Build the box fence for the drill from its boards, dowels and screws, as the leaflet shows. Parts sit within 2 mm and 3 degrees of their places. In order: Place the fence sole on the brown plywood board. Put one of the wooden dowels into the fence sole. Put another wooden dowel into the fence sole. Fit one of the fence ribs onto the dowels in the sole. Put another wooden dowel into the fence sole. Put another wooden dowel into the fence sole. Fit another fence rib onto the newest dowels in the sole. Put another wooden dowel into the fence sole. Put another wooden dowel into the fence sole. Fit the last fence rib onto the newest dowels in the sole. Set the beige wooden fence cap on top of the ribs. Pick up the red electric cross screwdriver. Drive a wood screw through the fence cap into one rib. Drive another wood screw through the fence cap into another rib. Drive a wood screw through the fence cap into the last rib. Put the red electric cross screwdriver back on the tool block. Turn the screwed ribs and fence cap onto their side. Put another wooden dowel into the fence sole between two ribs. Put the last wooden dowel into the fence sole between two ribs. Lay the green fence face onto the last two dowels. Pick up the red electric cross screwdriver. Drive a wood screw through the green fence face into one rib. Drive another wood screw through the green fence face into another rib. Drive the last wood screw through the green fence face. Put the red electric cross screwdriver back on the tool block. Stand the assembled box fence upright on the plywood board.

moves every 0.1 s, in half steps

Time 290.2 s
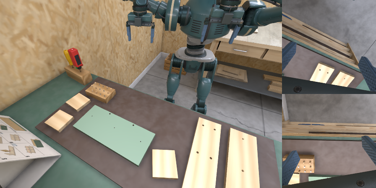C545 R496576430499600499597501476110e471530501 L581568404500600500597500475110e653531392

hold
R498502501
R494504506500502500500
R488512511500506500500
R481520515499510498500e494526517
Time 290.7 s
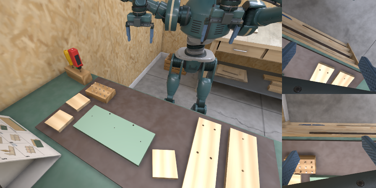C545 R495577431499600499596500474110e471533502 L581568404500600500597500475110e653531392

R477530520501512497500e490536524
R477538524501514497500e488550525
R481548524503514496500e487562521
R488556520503512496500e486574512
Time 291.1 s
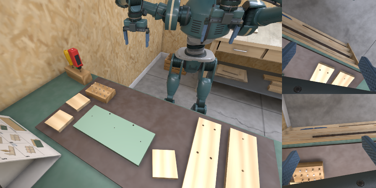C545 R490583435501600499594499465110e468543507 L581568404500600500597500475110e653531392

R500560512503508494500e486582503
R514562504e487582489
R525560495503500496500e490582478
R533554486502496499500e492578465
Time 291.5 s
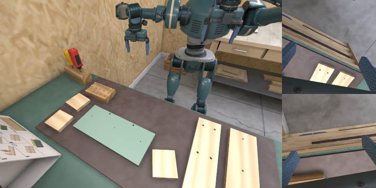C545 R492598437506600501592495461110e466561505 L581568404500600500597500475110e653531392

R540548481500492500500e498570455
R546538475499488503500e499558448
R547532474499486503500e501548447
R543522474498486505500e502536446
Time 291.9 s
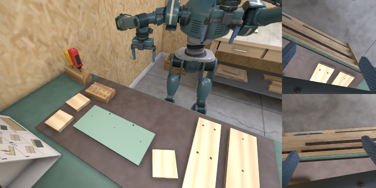C545 R501606432504600501595496468110e465574495 L581568404500600500597500475110e653531392

R536514478498488505500e506526449
R529508482498490505500e504518461
R519506489497494504500e504510475
R511504494e501504490
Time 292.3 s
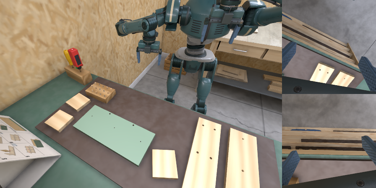C545 R507609428500600501597500475110e466578486 L581568404500600500597500475110e653531392

hold
R502500499500498500500
R500500500
hold
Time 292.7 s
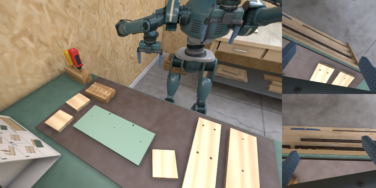C545 R508609428500600500597500476110e466579485 L581568404500600500597500475110e653531392

R500496500 L500496500
R500486500e500486500 L500486500e500486500
R500472500e499470503 L500472500e500470500
R500464500e499462503 L500464500e500464500
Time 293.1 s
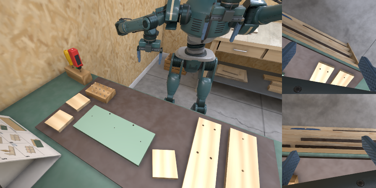C545 R508606428500600500597500476110e466575485 L581565404500600500597500475110e653528392

R500472500e499468503 L500472500e500470500
R500486500 L500486500
hold
R500500500
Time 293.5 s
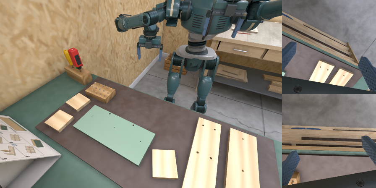C545 R508602428500600500597500476110e466571486 L581561404500600500597500475110e654524392

hold
hold
hold
B505498497
B515493491
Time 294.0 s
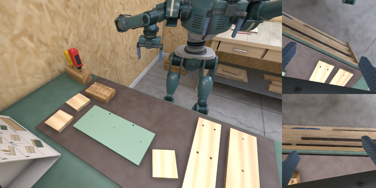C545 R507602428500600500597500475110e466571485 L581561404500600500597500475110e653524391

B527487484
B537481478
B545477473
B552473469
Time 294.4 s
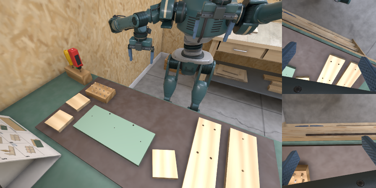C545 R493602421500600500595500470110e455571481 L565561393500600500595500469110e636524376

B556471467
B558470465
B558470465
B555471467
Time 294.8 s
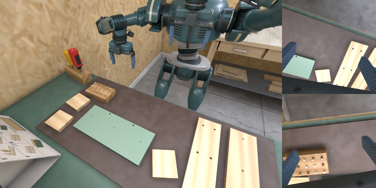C545 R468602412500600500592500460110e437571476 L536561377500600500592500460110e606524353

B550474470
B543478474
B534483480
B523489486
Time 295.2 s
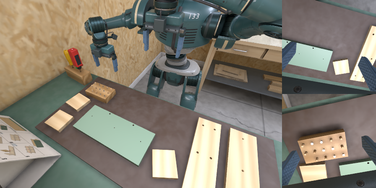C545 R447602407500600500588500453110e422571473 L513561366501600500588500453110e581524337

B511495493
hold
hold
hold
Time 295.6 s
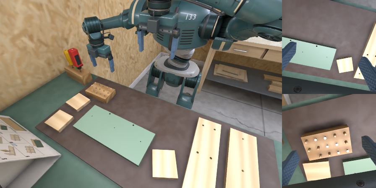C545 R445602407500600500588500452110e420571473 L510561365500600500588500452110e577524335

hold
hold
hold
R500500500500502500460 L501502499500498500500
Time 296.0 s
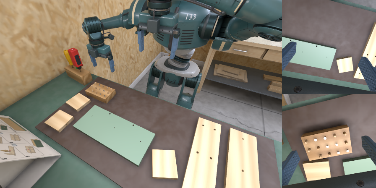C545 R445602407500600500588500452110e420571473 L510561365500600500588500452110e577524335

R501502499500510500460e499492501 L504508493500490500500e513490502
R500504497500524500460e499488501 L512516486500478500500e527482502
R500506494500544500460 L522530474500458500500e540492495
R502510493500562500460 L532544461500440500500e548508487
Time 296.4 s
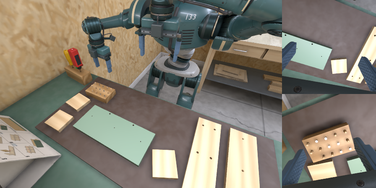C545 R445603406500600500578500437080e419570473 L512564362500600500594500467110e582522335

R502512490500572500460 L537554451500430500500e554518484
R502512490501576501460 L538558450500426500500e556520486
R503514492501578501460 L539558452500424500500
R503514492500578500467 L539556452500422500500
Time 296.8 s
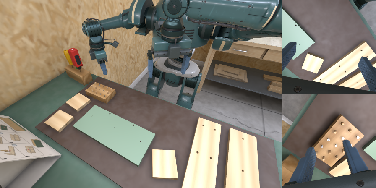C545 R445605404500600501533501406044e419572471 L520576352500600500598500520110e593526332

R502514490500580500500 L539558452500422500500
R502512490499580501500 L539558452500424500500
R502512490500578503500e499504493 L539558452500424500500
R502512490501578501500e496492493 L540556449500424500500
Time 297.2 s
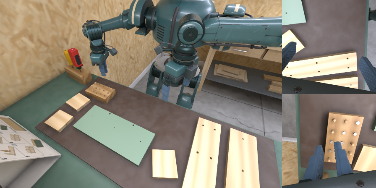C545 R446608402500600500476500403020e420574469 L529589341500600500571500570110e604532330

R502512490500580500500e499494490 L540556449500424500500
R502512490500580500500 L539556452500424500500
R503514492500578500500 L539558452499424499500
R502514490500578500500 L539558452499422499500
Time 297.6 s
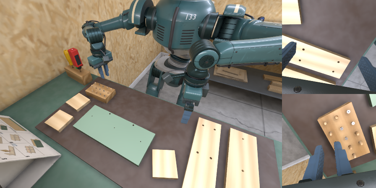C545 R446611400500600500427500432020e420574468 L537601331500600500523500597110e613538331

R502512490500580500500 L541558450500422500500
R502512490500580500500 L540556449499424501500
R503512492501578501500 L538556450499424501500
R502512490501578501500 L539556452500424500500
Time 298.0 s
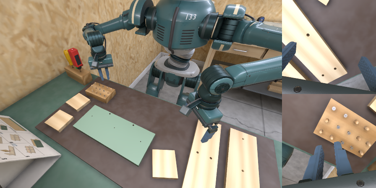C545 R447614398500600500401500484020e420577466 L546613320500600500466500594110e619544331

R502514490499578501500 L539556452500424500500
R502514490499578501500 L539556452499426499500
R502512490500578500500 L535550456499432499500e511514503
R502512490500580500500 L531542463500442500500
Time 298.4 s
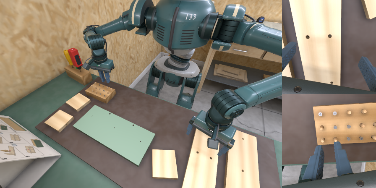C545 R447616396500600500408500540020e421580464 L554625310500600500423500563110e623549332

R502512490500580500500 L519530474499460501500
R503512492500578500500e499494493 L512518486500476500500
R503514492501578501500e496492496 L506508494
R500512492501580501500
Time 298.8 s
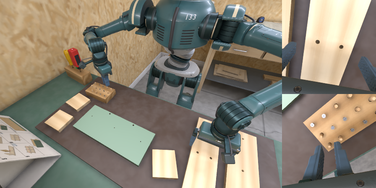C545 R447619394500600500446500584020e421580462 L557629306500600500411500545110e624551332

R502514490500580500500 L500500500497500500500
R502512490500578500500
R503512492500578500500 L499500499500500500500
R502512490500578500500
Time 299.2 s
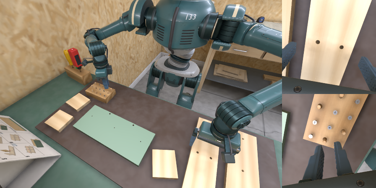C545 R448622392500600500501500600020e422583460 L557629306500600499411500545110e624551332

R502512490500570500500 L500500500
R502510493500560500500
R502506496500542500500
R500504497500526500500
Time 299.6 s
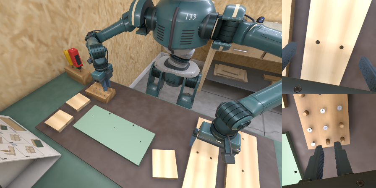C545 R448624390500600500543500590020e423586459 L557629306500600500411500545110e624551332

R501502499500512500500
hold
R500500500
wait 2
R500502500 L499502499
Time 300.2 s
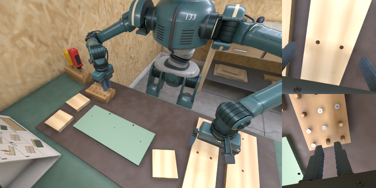C545 R448624390500600500548500588020e423586459 L557629306500600500411500545110e624551332

R500504500 L499506499
R499510499 L499512499
R499514499 L497518497
R499522499 L497526497
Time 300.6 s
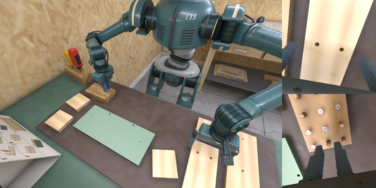C545 R448626390500600500548500588020e424587459 L556632305500600500411500545110e623552332

R497528500501502501500 L497530497
R499526501 L499536499
R500518500499500501500 L500538500
L501532501
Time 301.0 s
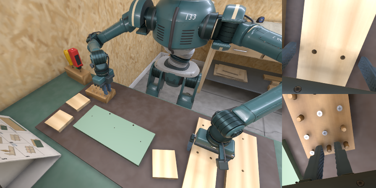C545 R448631390499600500549500587020e424588460 L556638305500600500411500545110e621555331

R500502500 L500520500
L500510500
hold
hold
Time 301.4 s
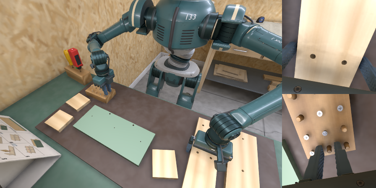C545 R448631390499600500548501587020e424588460 L556642305500600500411500545110e620556331

R500500500500500500480 L500500500500500500476
hold
hold
hold
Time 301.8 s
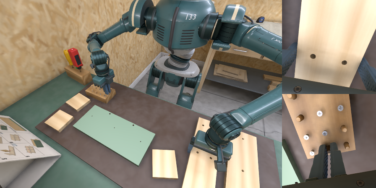C545 R448631390499600500548501587007e424589460 L556642305500600500411500545100e620556331

hold
hold
hold
L500488500
L496476504500504500500
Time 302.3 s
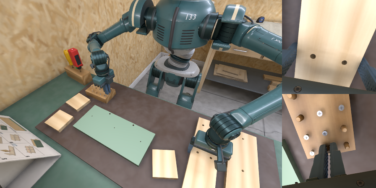C545 R448631390499600500548501587006e424589460 L556642305500600500411500545099e620556331

L483462514500514500500
L468458530500526500500
L445466555500544500500
L429480573500560500500e451486486
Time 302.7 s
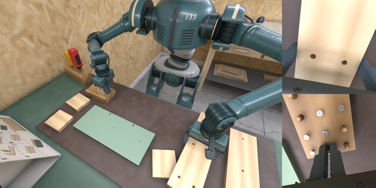C545 R448631390499600500548501587006e424589460 L550634312500600500421500562099e618553330

L417490584500570500500e431490483
L413496588500574500500e423496485
Re499500499 L410500594500576500500e413500486
L411502592500576500500e410504492
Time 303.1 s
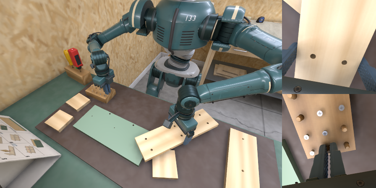C545 R448631390499600499549501587006e424589460 L534634328501600500459501591099e602552327

L410498591501576501500e400502499
L413502591500574500500e398506506
L414500587500570500500e401508512
L420502581500566500500e406510517
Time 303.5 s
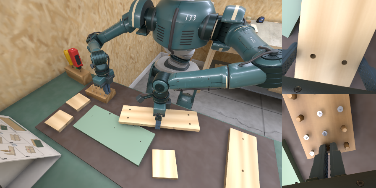C545 R447631390499600500549501587006e424588460 L513635350501600499520500598099e580553328

L439510563501552501500e425510519
L458518546501536501500
L477524522501518501500
L491528508500508500500
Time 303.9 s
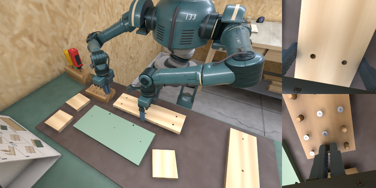C545 R447631390499600500548501587006e424588460 L503638361500600500548500588099e568556331

L499522501
L500516500499500501510
hold
hold
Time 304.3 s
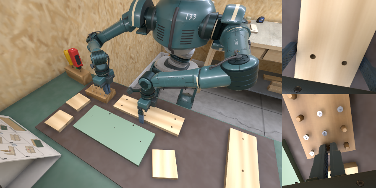C545 R448631390499600500548501587006e424588460 L503642361500600499549501587109e567559332

hold
hold
hold
hold
R500494500 L500490500
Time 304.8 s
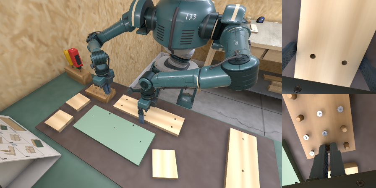C545 R448631390499600500548501587006e424588460 L503642361500600499548501587109e567559332

R500488500 L501476499500496500500
R500476500 L503462492500486500500
R501466499 L506458483501472499500
R512466489500498500500 L508468470500454500500
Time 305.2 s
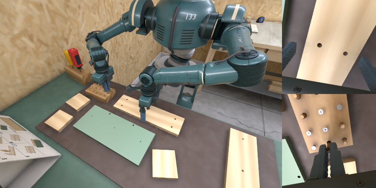C545 R448626390499600499548501587006e424587459 L503634358500600500535500594109e569555331

R526476475501494499500e500496459 L511482462500438500500
R552496453501490499500e507504432 L513490455500426500500
R571512435500486500500e517508410 L514494454500422500500
R574520433499484501500e521508411 L515498452500422500500
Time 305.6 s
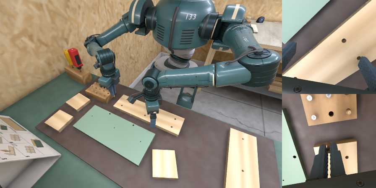C545 R460626379499600500541500591006e425588446 L506632349500600500482500598109e575554329

R564516442499486501500e525508424 L515498452500422500500
R545512460500490500500 L514498454500422500500
R526506475 L514498454499422501500
R512504489499498499500 L514498454499420501500
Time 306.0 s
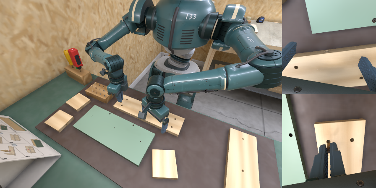C545 R468628371499600500536500593006e430589434 L509632339500600500431500572109e580554328

L515496452500420500500e521494496
L515496452500422500500e517492498
R500500500 L514496454500422500500
L514498454500422500500
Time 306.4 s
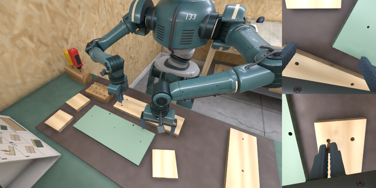C545 R468628371500600500535501594006e430590433 L512631329500600500402500522109e584553327

L514496454500422500500
L514498454500422500500
L514498454500422500500
L515498452500420500500
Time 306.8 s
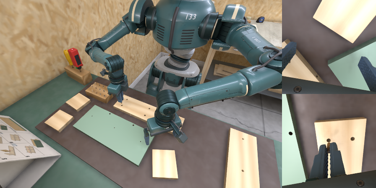C545 R468628371500600500535501594006e430590433 L515631319500600500407500464109e587553327

L515496452500422500500
L514496454500422500500
L514498454500422500500e503496500
L515498452499422499500e497492500
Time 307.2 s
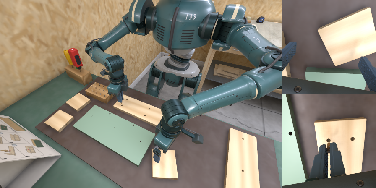C545 R468628371500600500535501594006e430590433 L518630308500600500442500419109e589553327

L514496454497422500500
L512496458499430501500
L511498465500440500500
L509498475500458500500
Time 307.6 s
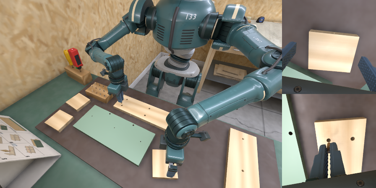C545 R468628371500600500535501594006e430589433 L521629300500600500487500401109e588553327

L505500485500474500500
L502500493500488500500
hold
L500500500
hold
